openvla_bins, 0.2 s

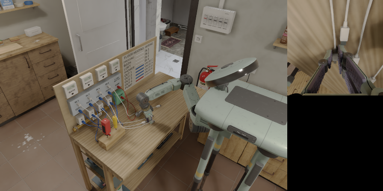R 49 194 1529, 23 70 67, -40 -56 72, 13. Base. Camera 1919, 1 -79 -62

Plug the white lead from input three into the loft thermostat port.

128 124 125 128 130 129 1 128 128 128
